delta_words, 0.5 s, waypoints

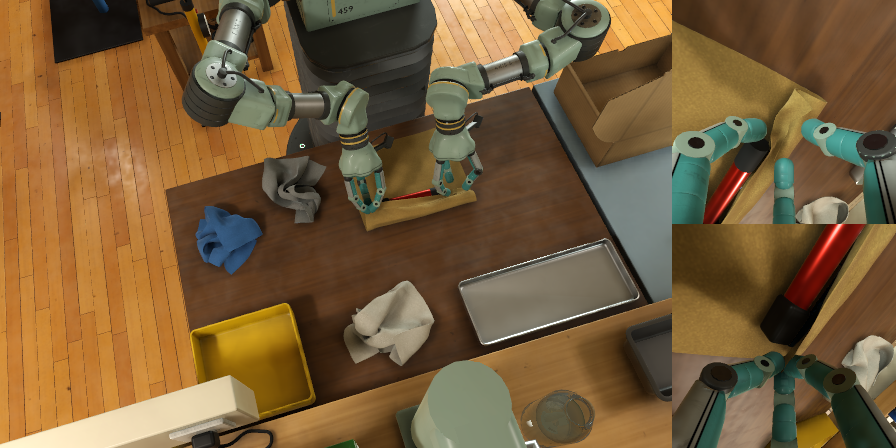R -9 1114 553, 16 82 -55, 22 -57 -79, 0, tips 0 -8 147, 3 5 148, -6 4 149. L 181 1114 599, 12 91 -39, 96 -21 -20, 34, tips 0 25 147, 22 -12 147, -22 -13 147. Base. Camera 1953, -7 91 42, 100 7 0

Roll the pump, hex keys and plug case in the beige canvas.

R right 0 open 32t500524484i472481474m532482472 L right 2 up 1 near 8 tipaway 7 tipleft 2 close 1t500500500i499500500m500500500 B500500500
